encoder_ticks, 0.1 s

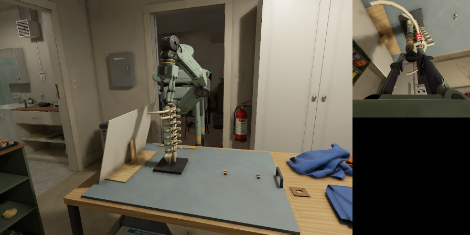R joints -54 120 60 68 72 114 168, 744 106 1219, 21 -5 -98, 27 96 1, 28. Torso joints 620. Base. Camera 1627 413 1355, -93 -28 -24, -27 96 -4
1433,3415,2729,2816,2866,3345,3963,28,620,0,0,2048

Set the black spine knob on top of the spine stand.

1434,3418,2729,2811,2869,3344,3966,18,621,0,0,2048
